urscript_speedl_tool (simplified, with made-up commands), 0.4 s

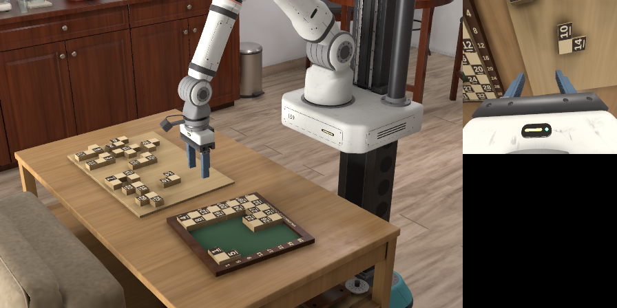R -102 772 1533, 0 100 -1, -52 1 85, 64. Base. Camera 835, -1 43 90, 100 2 0

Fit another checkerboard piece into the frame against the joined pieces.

speedl(in_tool([0.012, 0.257, 0.001, 0.01, -0.01, -0.04]), a=5)
rq_move(106)
set_base([0.000, 0.000, 0.000])
